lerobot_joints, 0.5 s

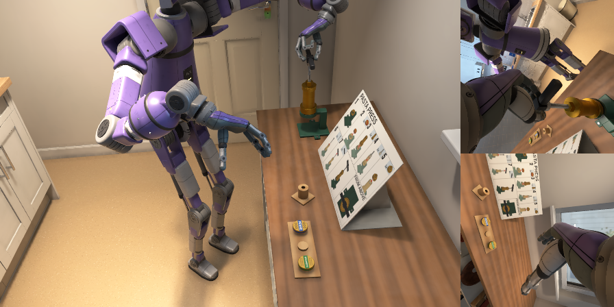R joints 43 54 -7 105 -122 70 129, 537 -369 370, 57 -40 -72, 57 82 0, 96, tips 15 -12 123, 21 106 124, 4 106 125, -13 107 122. L joints 114 67 -109 82 143 -94 -142, 399 300 338, 26 -42 -87, 82 57 -3, 30, tips 15 -24 124, 24 -70 125, 6 -70 125, -10 -40 66. Torso joints 531. Base. Camera 1013 -1019 1014, -49 62 -61, 82 56 -9
{"right_j1.pos": 42.9, "right_j2.pos": 54.3, "right_j3.pos": -7.2, "right_j4.pos": 105.3, "right_j5.pos": -122.0, "right_j6.pos": 70.4, "right_j7.pos": 128.8, "right_grip.pos": 100, "right_thumb_x.pos": 15.0, "right_thumb_y.pos": -12.1, "right_thumb_z.pos": 123.1, "right_index_x.pos": 21.1, "right_index_y.pos": 105.6, "right_index_z.pos": 124.2, "right_middle_x.pos": 3.9, "right_middle_y.pos": 106.3, "right_middle_z.pos": 125.3, "right_ring_x.pos": -12.5, "right_ring_y.pos": 106.7, "right_ring_z.pos": 121.6, "left_j1.pos": 114.2, "left_j2.pos": 67.4, "left_j3.pos": -109.1, "left_j4.pos": 82.1, "left_j5.pos": 143.2, "left_j6.pos": -93.6, "left_j7.pos": -142.2, "left_grip.pos": 31, "left_thumb_x.pos": 14.6, "left_thumb_y.pos": -24.4, "left_thumb_z.pos": 124.4, "left_index_x.pos": 23.6, "left_index_y.pos": -69.6, "left_index_z.pos": 125.4, "left_middle_x.pos": 6.4, "left_middle_y.pos": -69.6, "left_middle_z.pos": 125.2, "left_ring_x.pos": -10.1, "left_ring_y.pos": -40.3, "left_ring_z.pos": 65.6, "t1.pos": 530.9, "forward.pos": 0.0, "left.pos": 0.0, "turn_left.pos": 0.0}

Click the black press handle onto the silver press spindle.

{"right_j1.pos": 42.9, "right_j2.pos": 54.2, "right_j3.pos": -7.3, "right_j4.pos": 105.3, "right_j5.pos": -122.0, "right_j6.pos": 70.4, "right_j7.pos": 128.8, "right_grip.pos": 100, "right_thumb_x.pos": 14.9, "right_thumb_y.pos": -12.0, "right_thumb_z.pos": 123.1, "right_index_x.pos": 21.1, "right_index_y.pos": 105.6, "right_index_z.pos": 124.3, "right_middle_x.pos": 3.9, "right_middle_y.pos": 106.3, "right_middle_z.pos": 125.3, "right_ring_x.pos": -12.6, "right_ring_y.pos": 106.7, "right_ring_z.pos": 121.6, "left_j1.pos": 116.1, "left_j2.pos": 67.2, "left_j3.pos": -107.1, "left_j4.pos": 81.7, "left_j5.pos": 143.6, "left_j6.pos": -96.3, "left_j7.pos": -139.4, "left_grip.pos": 32, "left_thumb_x.pos": 14.2, "left_thumb_y.pos": -23.8, "left_thumb_z.pos": 124.4, "left_index_x.pos": 24.1, "left_index_y.pos": -70.4, "left_index_z.pos": 125.4, "left_middle_x.pos": 6.6, "left_middle_y.pos": -69.6, "left_middle_z.pos": 125.2, "left_ring_x.pos": -10.0, "left_ring_y.pos": -40.2, "left_ring_z.pos": 65.0, "t1.pos": 530.9, "forward.pos": 0.0, "left.pos": 0.0, "turn_left.pos": 0.0}
